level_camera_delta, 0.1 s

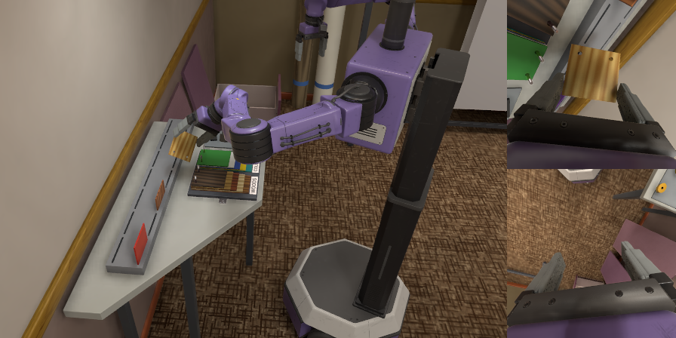R 234 678 1554, 0 100 0, -91 0 -42, 94. L -193 786 1139, -71 70 6, -66 -64 -39, 88. Base. Camera 935, 1 63 78, 100 -2 0

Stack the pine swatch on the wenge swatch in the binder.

R500500500 L528516478449553499492 B500500500
